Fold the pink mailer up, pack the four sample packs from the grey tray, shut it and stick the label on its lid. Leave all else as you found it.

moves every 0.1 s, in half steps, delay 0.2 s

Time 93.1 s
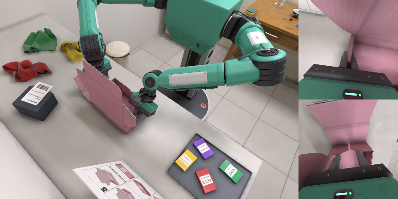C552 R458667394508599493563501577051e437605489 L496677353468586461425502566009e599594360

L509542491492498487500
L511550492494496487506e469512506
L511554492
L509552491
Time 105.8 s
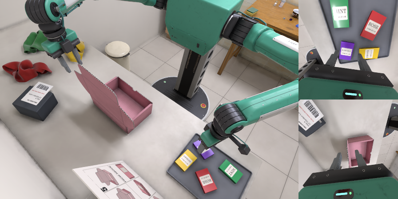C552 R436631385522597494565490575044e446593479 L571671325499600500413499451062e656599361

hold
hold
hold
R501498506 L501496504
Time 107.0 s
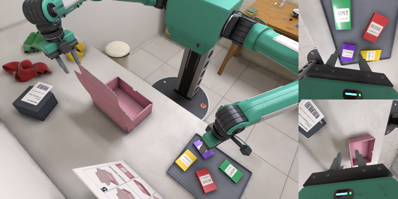C552 R436631386521598493566491575044e446593479 L571673326500600500413500451062e656600361

L499526504
L499518504
L500510502
L500502502
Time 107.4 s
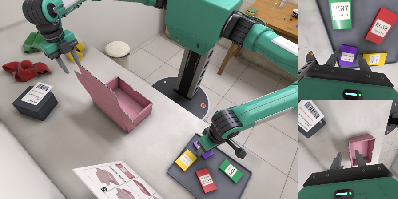C552 R436631385521598493566491575044e446593479 L570680326500600500413500451062e655602360

hold
hold
hold
L500498502498498500483
hold
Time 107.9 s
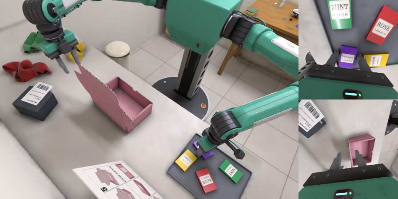C552 R436631386521598493566491575044e446593479 L570681326500600500413500451062e655603360

L501498504500500500500
hold
L500494502
L500480502500500500495
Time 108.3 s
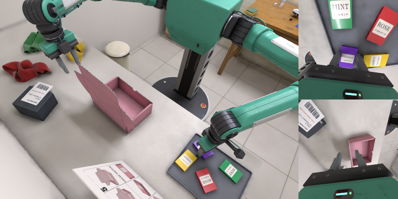C552 R436631386521598493566491575044e446593479 L570681326500600500413500451049e655603360

L495460503
L481432507e484472502
L460410512500506500500e468460499
L437418517500528500500e446464494
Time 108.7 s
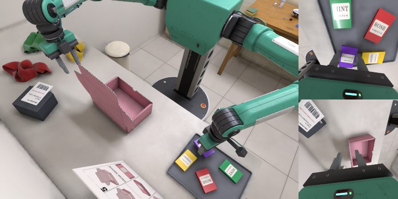C552 R436631385521598493566491575044e446593479 L569673326500600500413500451048e654599360

L418442522500552500500e427472489
R500500502 L405464526500568500500
L397472529500574500500
L396478533500576500500
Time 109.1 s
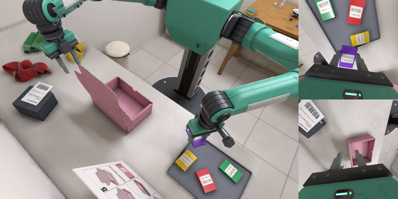C552 R436631386521598493566491575044e446593479 L551659331500600500401500484048e640593359

L399482542500572502500e406494496
L402486550500552502500e407492502
L405490557498532502500e408494507
L408494561498522502500e410498509
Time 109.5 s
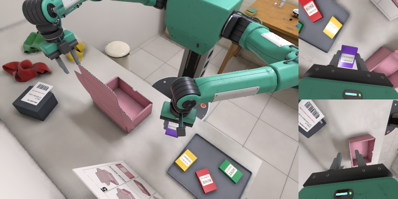C552 R436631385521598493566491575044e446593479 L529656340500600501406500534048e620591358

L409496565500516500500e411500513
L413498570500516500500e411502517
L413500572500516502500e412504521
L415500572500516502500e411506525
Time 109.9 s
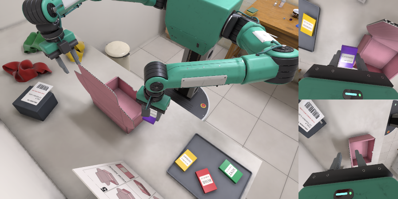C552 R436631386521597493566491575044e446593479 L508655354501600500412501548048e601590361

L415500570500516500500e410508531
L415498570500516500500e408510537
L415502568500516502500e409512541
L417514567500516502500
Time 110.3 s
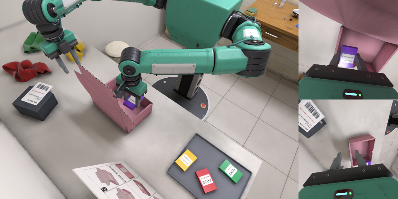C552 R436631386521597493566491575044e446593479 L489655369501600500419501559048e582590368

L426530560500514502500
L456564536500508502500
L486592512
L500590500
